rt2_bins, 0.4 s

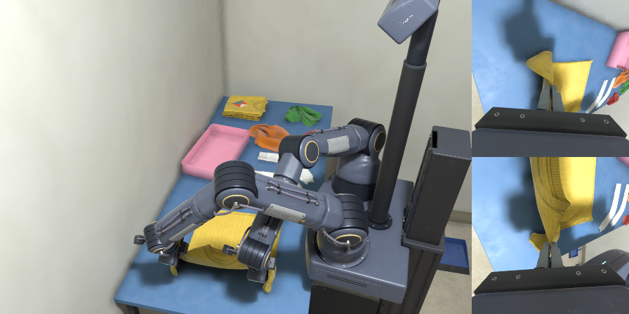R 270 245 134, 6 -52 -85, 9 -85 52, 3. L 533 272 129, 6 -52 -85, 9 -85 53, 3. Base. Camera 28 1018 1159, 30 -74 -60, -93 -36 -3

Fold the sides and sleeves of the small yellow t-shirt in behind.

0 112 122 132 129 128 127 255 112 122 134 128 128 128 255 128 128 128
